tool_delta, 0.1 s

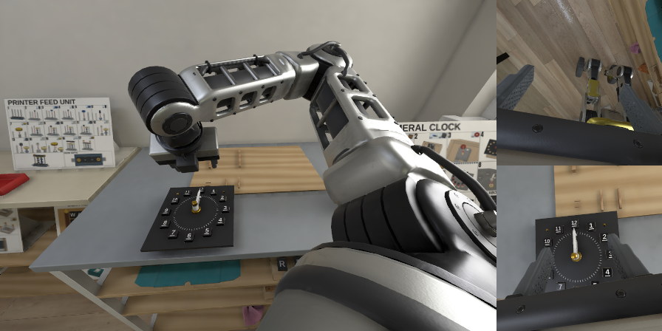R -122 219 324, -11 81 58, 98 0 19, 70. L -425 109 -88, 0 100 0, 66 0 75, 110. Base. Head -49 34. Camera 427, 0 57 82, 100 0 0

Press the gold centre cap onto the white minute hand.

R501501498500500500500 L500500500 B500500500
